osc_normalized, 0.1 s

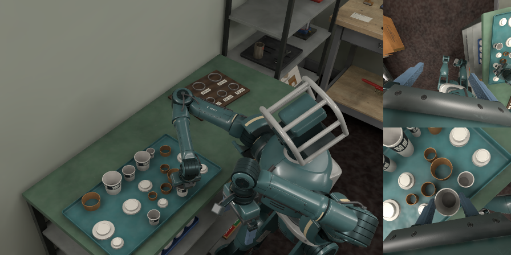R 326 -283 76, -5 -42 -91, -99 12 0, 56. L 378 176 428, 0 0 -100, 0 -100 0, 110. Base. Camera 820 736 1422, -34 -66 -67, -90 44 2

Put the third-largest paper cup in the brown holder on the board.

[0.002, -0.069, 0.096, 0.000, 0.000, 0.000, -0.01, 0.000, 0.000, 0.000, 0.000, 0.000, 0.000, -1.00, 0.000, 0.000, 0.000]
